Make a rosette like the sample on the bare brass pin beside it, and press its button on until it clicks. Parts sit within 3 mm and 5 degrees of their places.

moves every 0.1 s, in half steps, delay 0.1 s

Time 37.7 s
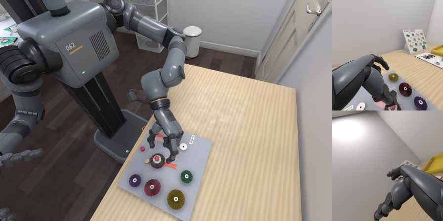C554 R420580268600503507508473404096t517487622i529606624m506607625r482607621e336637350 L487618290473580447427519565042t517494618i527414620m506456575r487460567e503599422

L467540432520518480500
L472552441518516481500
L481562459513510487500
L490564480
L498546494
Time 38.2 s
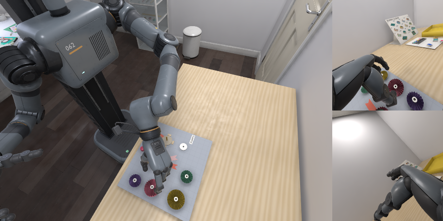C554 R420580267600503507508473404096t517487622i529606624m506607625r482607621e336637350 L480633276480591465439517578042t517494618i527414620m506456575r487460567e494594401

L500520500
hold
hold
L500502500
L499516496
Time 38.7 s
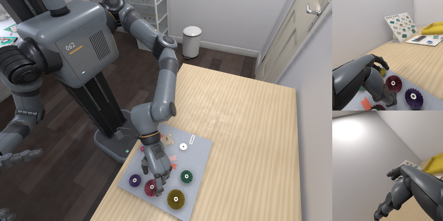C554 R420580268600503508508473404096t517487622i529606624m506607625r482607621e336637350 L479637275480591464439518577042t517494618i527414620m506456575r487460567e493596400

L497530490
L497532490
L498526491500500497500
L501516494
L502506499500500500500
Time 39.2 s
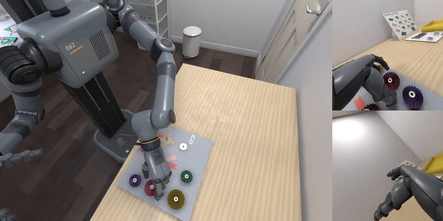C554 R420580267600503508508473404096t517487622i529606624m506607625r482607621e336637350 L479644273481591464439518578042t517494618i527414620m506456575r487460567e490598398

L501502502
hold
L500500500
hold
Lt500497496i500502496
L499504498499500498500t500495493i500505493
L499508498496500498500t500495493
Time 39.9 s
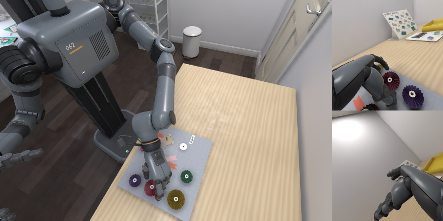C554 R420580268600503508508473404096t517487622i529606624m506607625r482607621e336637350 L479644273481591464439518577040t517492617i527416618m506456575r487460567e490598398

L499510498495500496500t500495493i500505493
L499510498t500495495i500504495
L499506498499500498500t500495497i500504497
L499502498499500498500t500499501i500501501r500500499
L502502499t500497501i499504501m500500498r500500497
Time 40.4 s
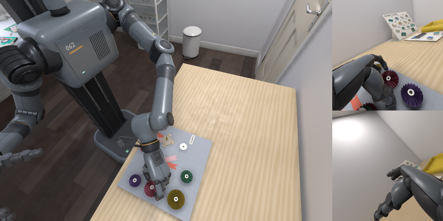C554 R420580268600503508508473404096t517487622i529606624m506607625r482607621e336637350 L479646272483591461440522577031t517486609i527420610m506456575r487460567e489599398

Lm500500497
Lt501497499i500504499m500500497r500500497
Lm500500497r500500497
L500502500
L500490500m500500497r500500497
L502474503e513476500
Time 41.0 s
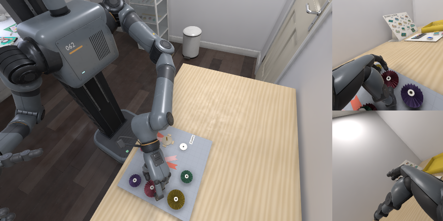C554 R420580268600503508508473404096t517487622i529606624m506607625r482607621e336637350 L479646272483591461440522577032t517486609i527421610m506456571r487459562e489599398

L505458514501500502500t500497500m500500497r500499498
L508450529502500503500
L515456552508498507500
L521470572513496510500
L525484584514496512500
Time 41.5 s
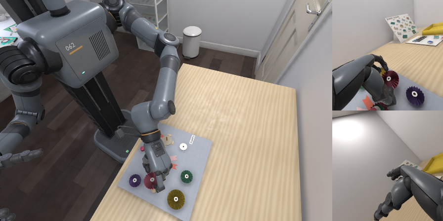C554 R420580267600503508508473404096t517487622i529606624m506607625r482607621e336637350 L481636279481591463439518577031t517486609i527422610m506456567r487459560e496593403

L527494590514496512500
L528500592516496511500
L527502590516498511500
L525504587514498512500e521504572
L523508581514498512500
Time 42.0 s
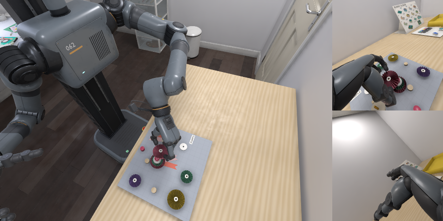C554 R420580268600503508508473404096t517487622i529606624m506607625r482607621e336637350 L488634303473593474435502576031t517486609i527422610m506456567r487459560e505591422

L519518564511498507500
L514526545505498504500
L506520524
L501506507501500502500
hold
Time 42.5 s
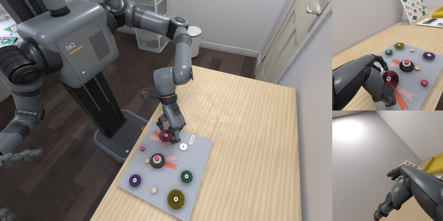C554 R420580268600503508508473404096t517487622i529606624m506607625r482607621e336637350 L492638318468593480433494574031t517486609i527422610m506456567r487459560e508593435

hold
L500500497504500495500
L502500496508500484500
L501502494509500483500
L498506497505500491500
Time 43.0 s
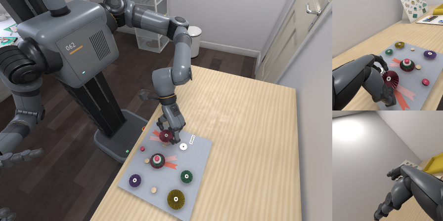C554 R420580268600503508508473404096t517487622i529606624m506607625r482607621e336637350 L492639318473595482433495574031t517486609i527422610m506456567r487459560e508591433

L500510500502500496500
L501510502
L501510502
L500510500
L500512500
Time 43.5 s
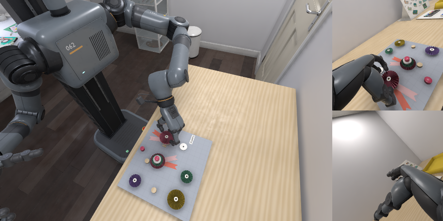C554 R420580268600503508508473404096t517487622i529606624m506607625r482607621e336637350 L492641317478596485433496574031t517486609i527422610m506456567r487459560e508591431

L500512500
L500510500
L500510500
L498510501
L498510501
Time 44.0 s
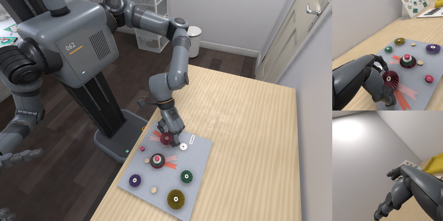C554 R420580268600503508508473404096t517487622i529606624m506607625r482607621e336637350 L492644317478596485433496574031t517486609i527422610m506456567r487459560e507592431

L500510500
L500510500
L500508500
hold
hold
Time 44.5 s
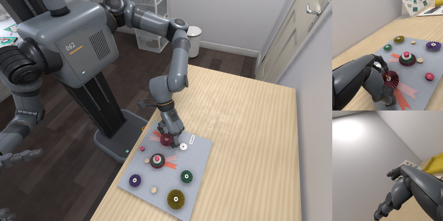C554 R420580268600503508508473404096t517487622i529606624m506607625r482607621e336637350 L492647317478596485433496574031t517486609i527422610m506456567r487459560e507593431

hold
L500500500t500498500i500501500
Lt500499500i500501500
Lt500501501i500499501
Lt500502502i500498503
Lt500503504i500497504
Lt500505506i500496506m500500504r500501503
